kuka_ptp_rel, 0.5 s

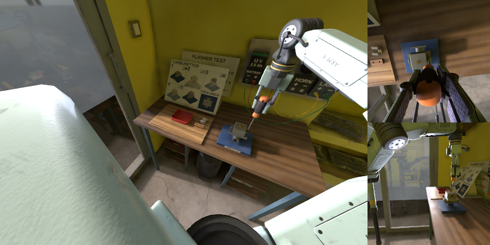R joints 35 116 -79 84 -65 102 45, 740 109 1049, 2 0 -100, 15 -99 0, 31. Torso joints 619. Base. Camera 216 57 1352, 52 50 -69, 69 -73 0

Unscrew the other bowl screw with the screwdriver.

PTP_REL {A1 0.12, A2 0.69, A3 -0.58, A4 -0.17, A5 0.39, A6 0.56, A7 62.44}
GRIP(21.7)
SET_torso({t1 -1.0})
